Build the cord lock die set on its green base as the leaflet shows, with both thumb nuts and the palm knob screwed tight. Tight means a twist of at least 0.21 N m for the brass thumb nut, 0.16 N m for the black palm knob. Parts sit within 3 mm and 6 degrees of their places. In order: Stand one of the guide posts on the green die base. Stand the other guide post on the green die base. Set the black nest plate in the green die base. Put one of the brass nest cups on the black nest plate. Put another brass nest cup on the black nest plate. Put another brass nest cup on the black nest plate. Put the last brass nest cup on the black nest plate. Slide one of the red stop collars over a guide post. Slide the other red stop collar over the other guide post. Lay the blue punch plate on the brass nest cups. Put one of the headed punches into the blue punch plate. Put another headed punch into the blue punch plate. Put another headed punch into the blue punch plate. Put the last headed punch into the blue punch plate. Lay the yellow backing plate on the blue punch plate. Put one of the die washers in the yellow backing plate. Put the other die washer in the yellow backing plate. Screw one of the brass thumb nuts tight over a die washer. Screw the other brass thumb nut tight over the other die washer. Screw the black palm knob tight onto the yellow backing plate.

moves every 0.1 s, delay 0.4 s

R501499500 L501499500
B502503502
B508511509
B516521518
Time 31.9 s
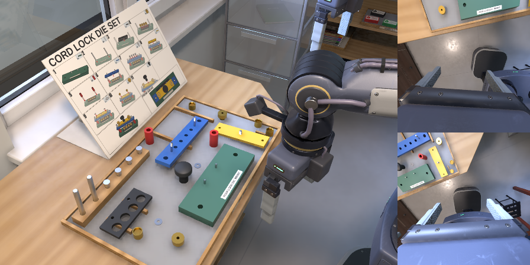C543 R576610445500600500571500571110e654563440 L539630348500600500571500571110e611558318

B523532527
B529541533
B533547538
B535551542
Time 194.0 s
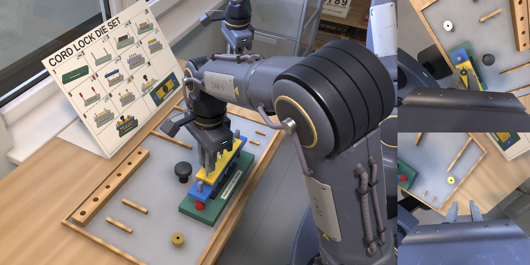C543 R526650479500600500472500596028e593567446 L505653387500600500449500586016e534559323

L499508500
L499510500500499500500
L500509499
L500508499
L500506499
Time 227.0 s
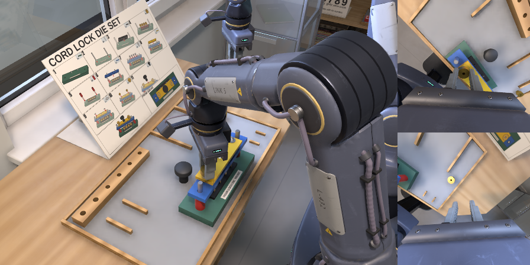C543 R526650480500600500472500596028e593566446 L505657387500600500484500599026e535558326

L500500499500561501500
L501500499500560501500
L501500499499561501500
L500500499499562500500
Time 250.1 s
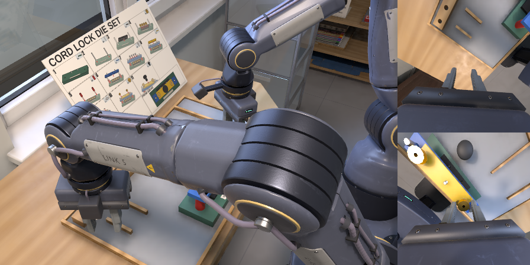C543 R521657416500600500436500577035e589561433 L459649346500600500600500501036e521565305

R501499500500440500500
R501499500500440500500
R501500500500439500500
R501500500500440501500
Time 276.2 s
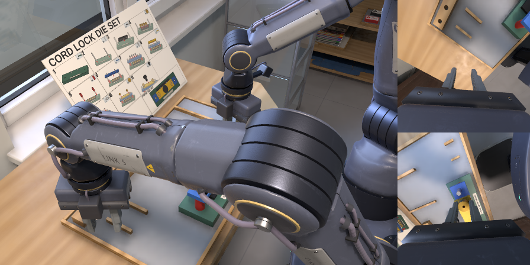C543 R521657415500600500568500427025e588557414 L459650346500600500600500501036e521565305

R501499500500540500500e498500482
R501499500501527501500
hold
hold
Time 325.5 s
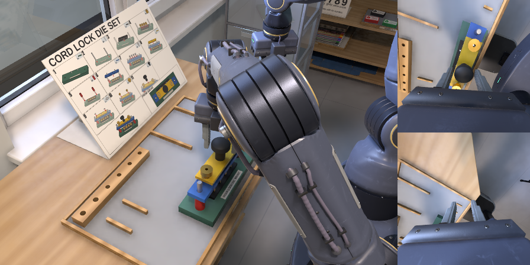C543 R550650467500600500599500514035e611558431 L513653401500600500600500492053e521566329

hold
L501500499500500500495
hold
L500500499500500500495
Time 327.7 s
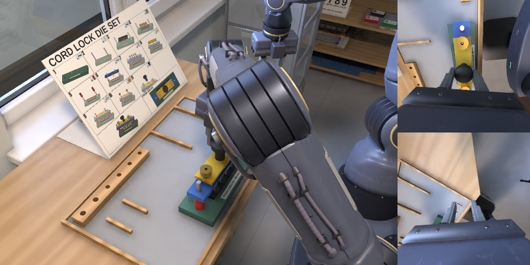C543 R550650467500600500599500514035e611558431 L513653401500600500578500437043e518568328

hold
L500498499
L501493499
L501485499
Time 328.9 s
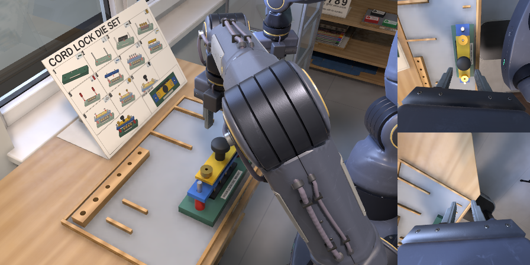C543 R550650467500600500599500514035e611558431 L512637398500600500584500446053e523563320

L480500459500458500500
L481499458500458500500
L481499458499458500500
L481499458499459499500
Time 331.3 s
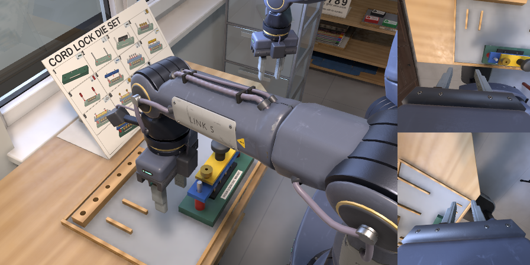C543 R549650467500600500599500514035e611558431 L489635352499600500549500587053e541559296

hold
hold
hold
hold
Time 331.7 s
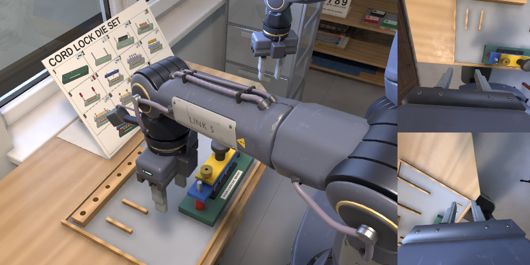C543 R549650467500600500599500514035e611558431 L489635352499600500549500587053e541559296

done
